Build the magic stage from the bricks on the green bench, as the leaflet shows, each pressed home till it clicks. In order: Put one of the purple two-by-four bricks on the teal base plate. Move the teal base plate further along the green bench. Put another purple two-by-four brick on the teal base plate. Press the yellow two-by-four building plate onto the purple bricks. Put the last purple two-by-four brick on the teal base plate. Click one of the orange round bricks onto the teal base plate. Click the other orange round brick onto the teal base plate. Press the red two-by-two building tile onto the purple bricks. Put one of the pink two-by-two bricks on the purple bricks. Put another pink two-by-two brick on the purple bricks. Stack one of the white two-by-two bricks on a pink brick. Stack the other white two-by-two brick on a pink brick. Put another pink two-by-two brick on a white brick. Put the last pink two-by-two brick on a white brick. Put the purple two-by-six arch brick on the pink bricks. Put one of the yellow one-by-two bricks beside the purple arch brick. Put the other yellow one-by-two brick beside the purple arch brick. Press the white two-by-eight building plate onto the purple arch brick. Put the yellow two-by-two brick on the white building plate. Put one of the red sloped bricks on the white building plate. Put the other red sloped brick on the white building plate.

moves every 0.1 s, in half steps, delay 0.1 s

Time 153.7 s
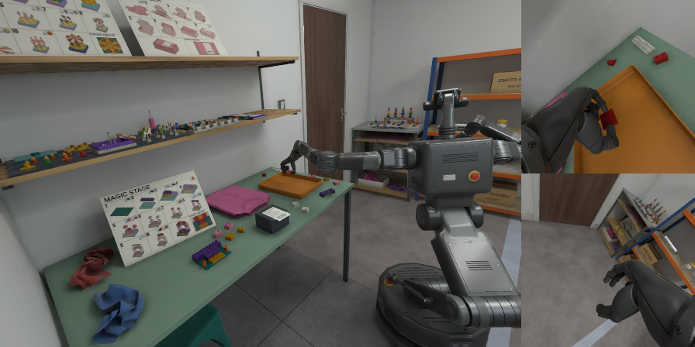C519 R789627625500600500507500600044t515517625i524576625m506576625r490540566l479539560e841615555 L530642632498600499579501439016t517475607i518433608m507455563r490458556l478458551e571596541

B465524512
B458528514
B453532516
B450534517
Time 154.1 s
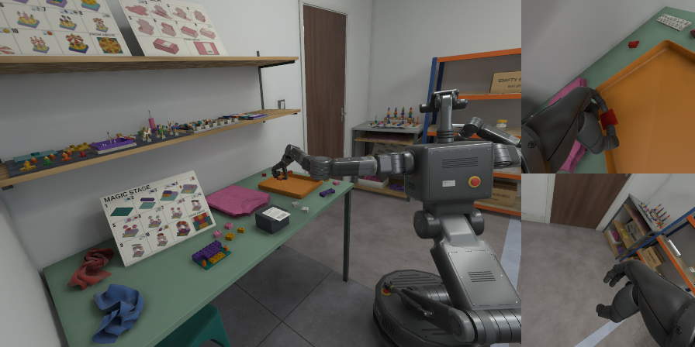C519 R773627613500600500503500600044t515517625i524576625m506576625r490540566l479539560e829615546 L513642609499600499582501442016t517475607i518433608m507455563r490458556l478458551e559596522

L500498500 B446537518
Lt498497498i500506498r500499500 B444538518
B442539519
B443538519
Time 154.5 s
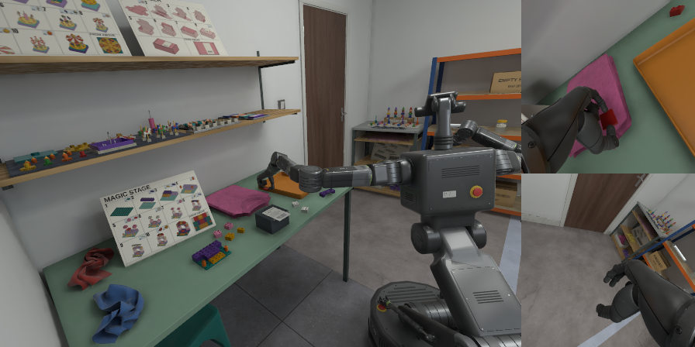C519 R750627593500600500498500600044t515517625i524576625m506576625r490540566l479539560e810615530 L491642575499600499585500447016t517475607i517433608m507455563r490457556l478458551e542596492

B443538519
B445537519
B448535518
B452533516
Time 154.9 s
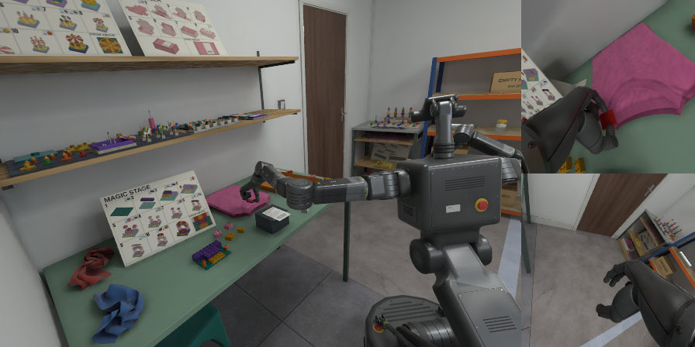C519 R727627572500600500492500600044t515517625i524576625m506576625r490540566l479539560e791615513 L470642539499600499588501452016t516475607i517433608m507455563r490457556l478458551e525596459

B456530514
B462525512
B468521511
B475517509
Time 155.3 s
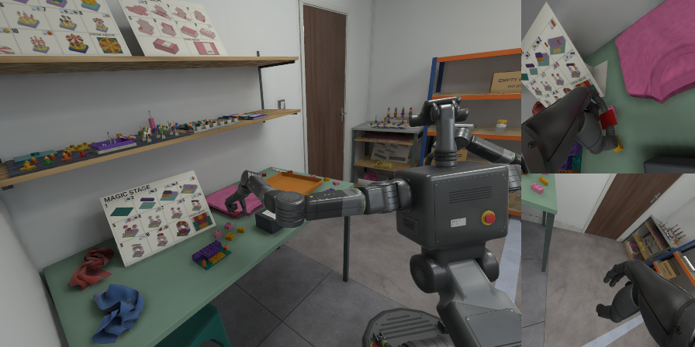C519 R712626555500600501488500599044t515517625i524576625m506576625r490540566l479539560e777615498 L456642512499600499590501456016t516475607i517433608m507455563r490457556l478458551e514596433

B483513506
B491507503
hold
hold
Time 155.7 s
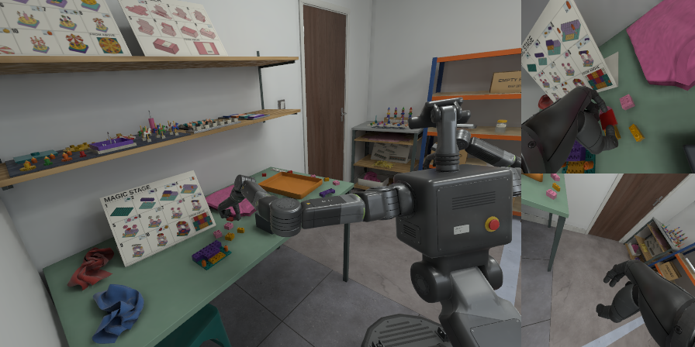C519 R706626549500600501487500599044t515517625i524576625m506576625r490540566l479539560e771615491 L451642502499600499590501457016t516475607i517433608m507455563r490457556l478458551e510596421

hold
hold
hold
hold
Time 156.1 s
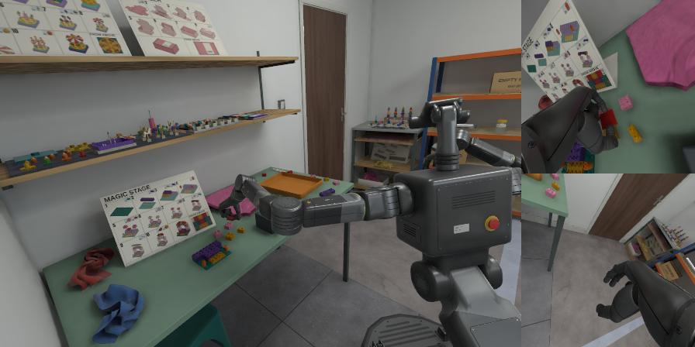C519 R707627550500600500487500599044t515517625i524576625m506576625r490540566l479539560e771615492 L452642503499600499590501457016t516475607i517433608m507455563r490457556l478458551e510596421

hold
hold
L513504485502504498500
L527514471504510498500
L540524450508516496500
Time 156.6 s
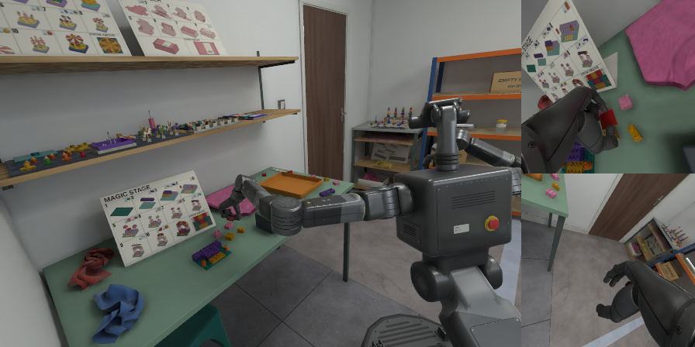C519 R707627550500600500487500599044t515517625i524576625m506576625r490540566l479539560e771615492 L452642502499600499590500456016t516475607i517433608m507455563r490457556l478458551e510595420

L551532438510522496500
L557538431512524493500
L557538433512524493500
L544538448510520496500
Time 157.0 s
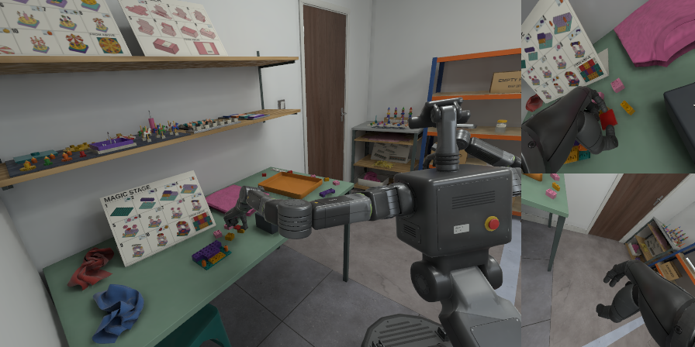C519 R707627550500600500487500599044t515517625i524576625m506576625r490540566l479539560e771615492 L461649491502600505583501444016t516475607i517433608m507455563r490457556l478458551e516589405

L530536465508514496500e522500461
L515532483506510498500
L506526494
L502514500
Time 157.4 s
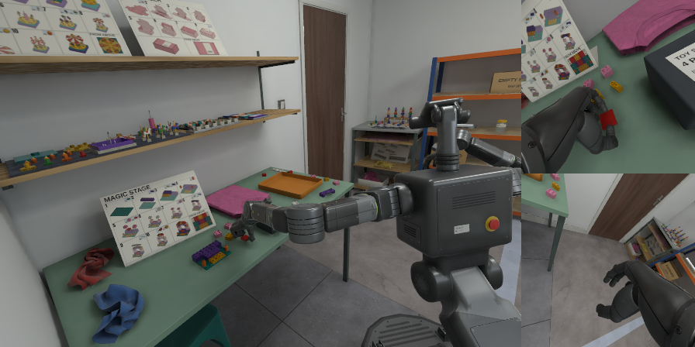C519 R707627550500600500487500599044t515517625i524576625m506576625r490540566l479539560e771616492 L468657483506599511577502436016t516475607i517433608m507455563r490457556l478458551e520588396

hold
L502498500
hold
hold
L500504502498500498500
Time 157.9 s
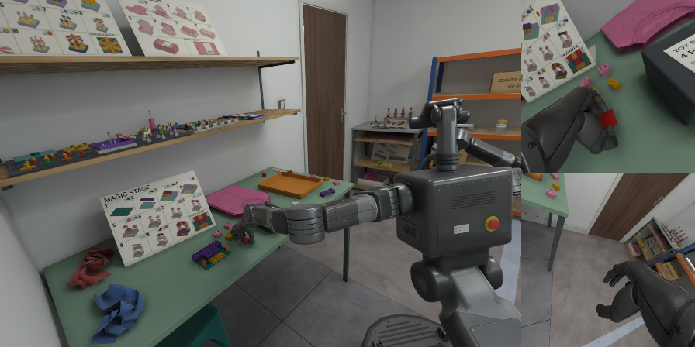C519 R707627550500600500487500599044t515517625i524576625m506576625r490540566l479539560e771615492 L468659483506599511576503435016t516475607i517433608m507455563r490457556l478458551e520588396

L500508502496500496500
L500510502
L500508502
hold
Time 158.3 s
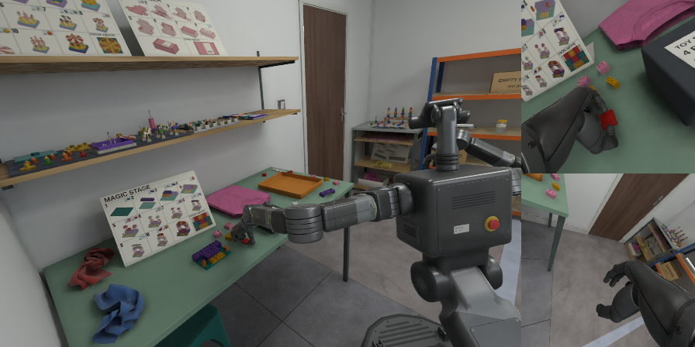C519 R707627550500600500487500599044t515517625i524576625m506576625r490540566l479539560e771616492 L468661483508599509576500435016t516475607i517433608m507455563r490457556l478458551e519588398

L502502500
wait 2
L502500500t500499499i501503499
Lt500501500i500501500
L502498500i500499500
Lt500502500i500498500
L500490500t500503500i500497500
